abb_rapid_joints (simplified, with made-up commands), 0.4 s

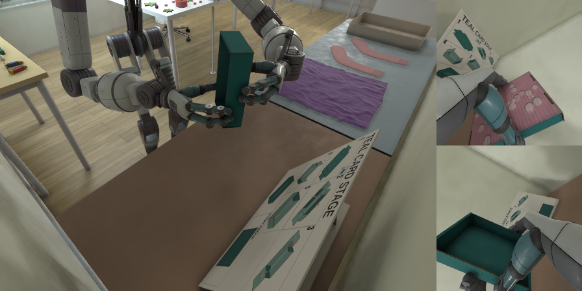R joints 18 15 -18 115 8 -11 100, 674 -33 205, 50 86 13, 86 -50 0, 119, tips 21 -19 149, 30 131 153, 6 129 155. L joints 54 39 -44 95 139 -37 6, 689 4 265, -35 -93 10, -94 35 1, 119, tips 21 20 147, 31 -133 152, 6 -130 154. Torso joints 496. Base. Camera 1136 -378 596, -57 41 -71, 57 82 2
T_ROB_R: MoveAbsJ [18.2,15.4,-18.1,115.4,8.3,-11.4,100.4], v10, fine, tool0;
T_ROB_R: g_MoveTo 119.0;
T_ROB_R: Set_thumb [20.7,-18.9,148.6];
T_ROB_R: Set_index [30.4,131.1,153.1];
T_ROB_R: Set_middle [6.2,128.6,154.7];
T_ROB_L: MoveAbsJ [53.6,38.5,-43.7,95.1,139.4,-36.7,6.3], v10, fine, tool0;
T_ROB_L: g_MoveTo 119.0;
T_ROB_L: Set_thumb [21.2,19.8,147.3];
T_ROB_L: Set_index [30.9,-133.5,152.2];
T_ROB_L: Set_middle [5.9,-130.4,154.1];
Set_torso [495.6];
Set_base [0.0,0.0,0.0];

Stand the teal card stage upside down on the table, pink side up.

T_ROB_R: MoveAbsJ [18.4,15.5,-18.2,115.4,8.5,-12.1,100.5], v10, fine, tool0;
T_ROB_R: g_MoveTo 115.9;
T_ROB_R: Set_thumb [20.7,-19.2,147.6];
T_ROB_R: Set_index [31.3,131.3,153.0];
T_ROB_R: Set_middle [6.2,129.6,154.8];
T_ROB_L: MoveAbsJ [53.7,38.6,-43.9,95.0,139.4,-37.2,6.4], v10, fine, tool0;
T_ROB_L: g_MoveTo 115.3;
T_ROB_L: Set_thumb [21.4,10.4,149.7];
T_ROB_L: Set_index [29.9,-119.2,156.3];
T_ROB_L: Set_middle [6.0,-125.5,154.4];
Set_base [0.0,-0.1,0.0];
